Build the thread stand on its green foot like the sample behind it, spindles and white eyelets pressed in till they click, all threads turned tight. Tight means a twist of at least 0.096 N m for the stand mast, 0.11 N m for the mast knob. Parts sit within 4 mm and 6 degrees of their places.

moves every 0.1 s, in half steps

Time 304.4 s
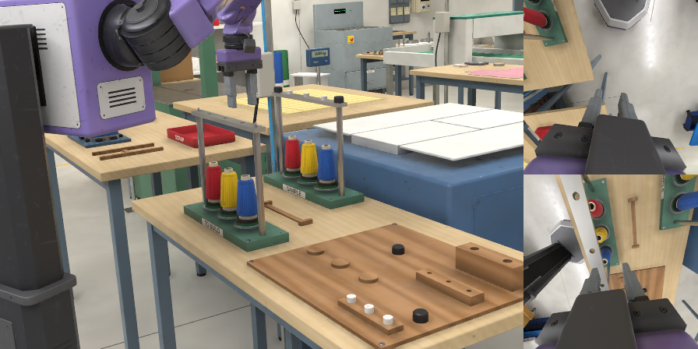C515 R486561648500600500587500549042e510475573 L380547690500600500401500485031e301510668

R635546421500500500497e555540406
R628556416500500500497e551546407
R621564412e546550408
R617570410e540556410
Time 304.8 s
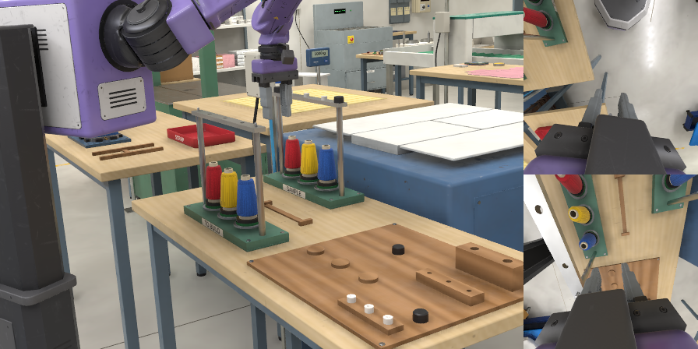C515 R506568636500600501587500549039e518481559 L380547690500600500401500485031e301510668

R613574408
R612580406
R609582406499498498500
R605584404
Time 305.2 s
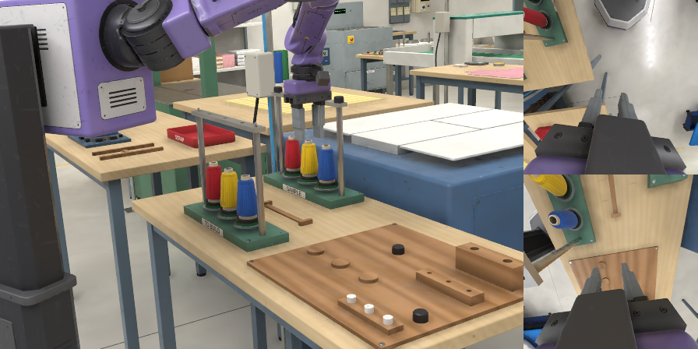C515 R523579623500600500587500549039e523490546 L380547689500600500401500485031e301510668

R602586404e512562426
R601590405e508560434
R600592408500500500500e506562444
R599596409e503554456
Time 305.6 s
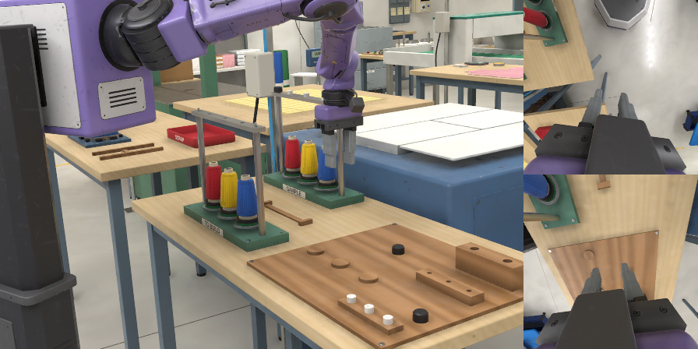C515 R538592609500600500587500550039e525498536 L380547689500600500401500485031e301510668

R596600412e502548467
R595604415e503544485
R592610420e506548501
R589616425
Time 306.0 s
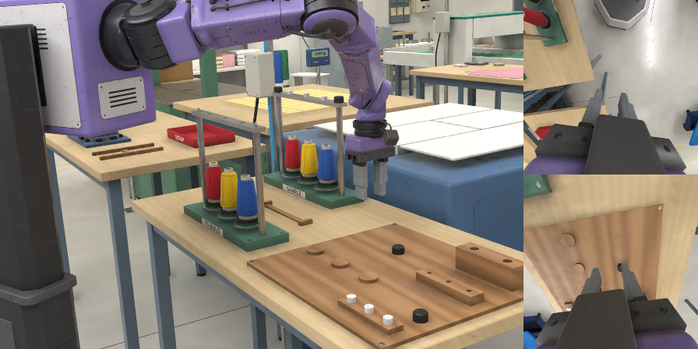C515 R552607597499600500587501550039e525506533 L380547689500600500401500485031e301510668

R574612439
R557602456499498498500
R535578474
R518548488
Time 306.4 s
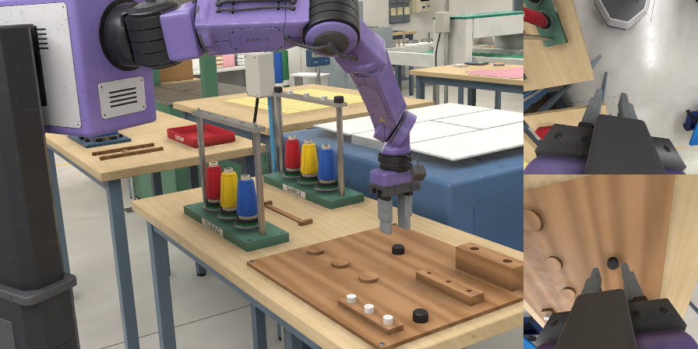C515 R562623589499600499586501551039e526512538 L380547689500600500401500485031e301510668

R506524495502500499500
R502508499
hold
hold
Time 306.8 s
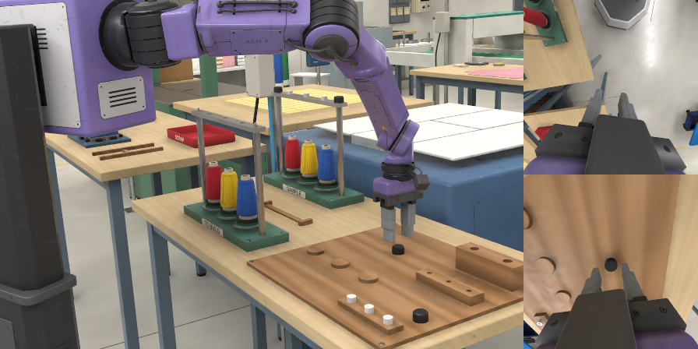C515 R563626588500600500586500551039e526514539 L380547689500600500401500485031e301510668

hold
hold
R501518502
R500534503
R500546503
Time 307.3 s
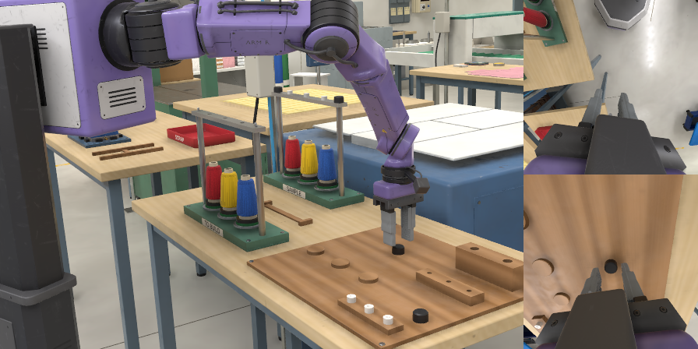C515 R563629588500600500586500551039e526515540 L380547689500600500401500485031e301510668

R500544503
R500532500
R500518500
hold
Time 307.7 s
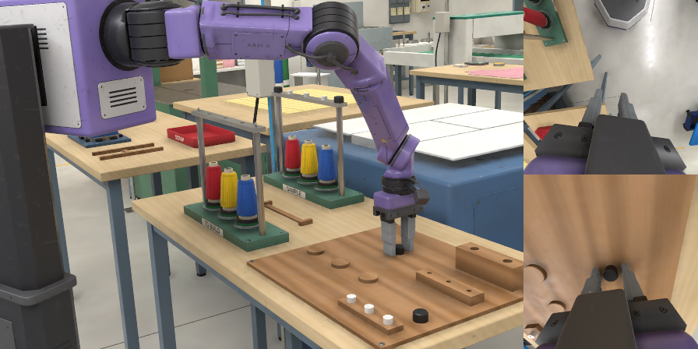C515 R563634588500600500586500551039e527518544 L380547690500600500401500485031e301510668

R500502500500500500461
R500500500
hold
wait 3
R498482501500492500500
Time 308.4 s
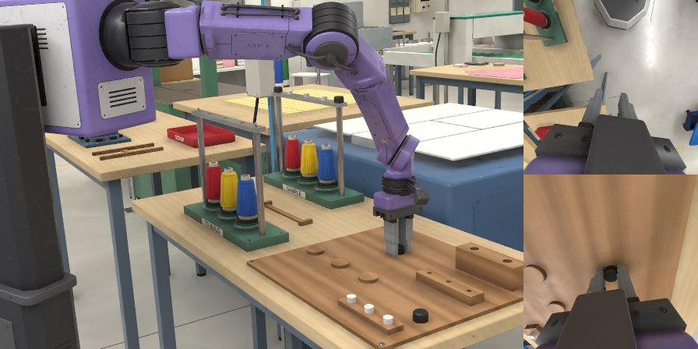C515 R563634588500600500586500551025e527518544 L380547689500600500401500485031e301510668

R495464504500482500500
R487440513500468500500
R475426523500456500500e497466461
R458414537500450500500
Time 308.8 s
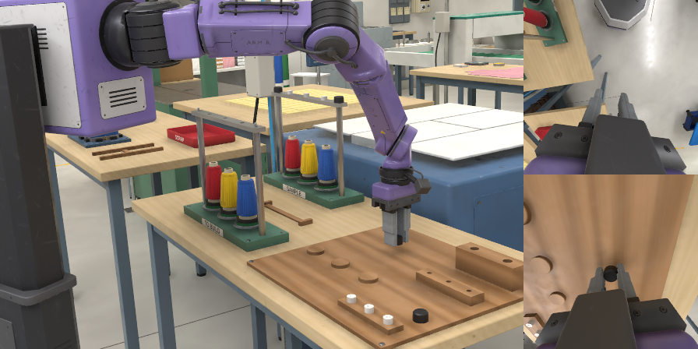C515 R562627590500600500579500561025e527514540 L380547689500600500401500485031e301510668

R445408550500446500500
R431404564500446500500
R420402573500446500500
R411402580500448500500
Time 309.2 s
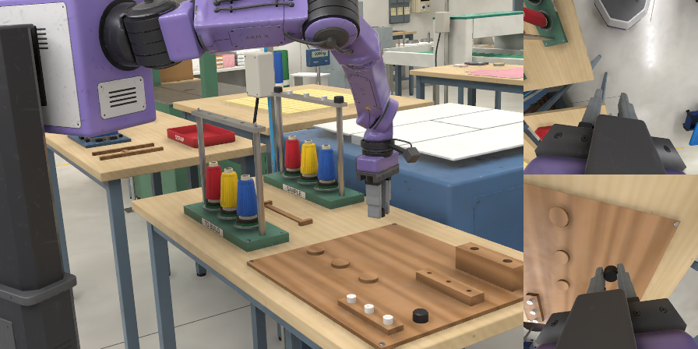C515 R553614598500600500560500580025e526508536 L380547689500600500401500485031e301510668

R406406584500450500500e498462517
R403408590498452501500e500466531
R401412591498454501500e500466544
R398416593498456501500
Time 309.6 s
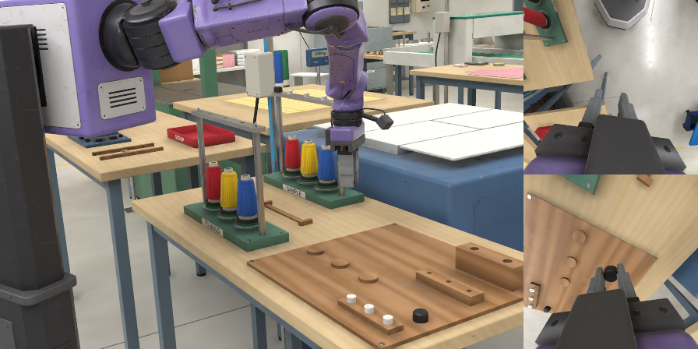C515 R539600611500600500538500592025e526503539 L380547689500600500401500485031e301510668

R395420593500456500500
R395422593500458500500
R394424594500458500500
R394424594501460502500e483458584
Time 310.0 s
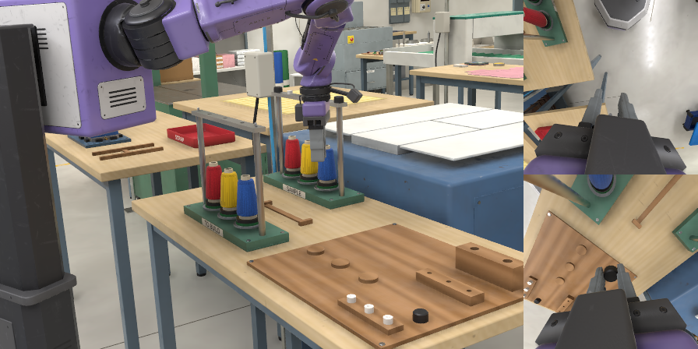C515 R523588624501600500517500599025e525496549 L380547689500600500401500485031e301510668

R393428597501460502500e478462587
R392428598501460502500e474466591
R392430598500460500500e469468595
R392432598500458500500
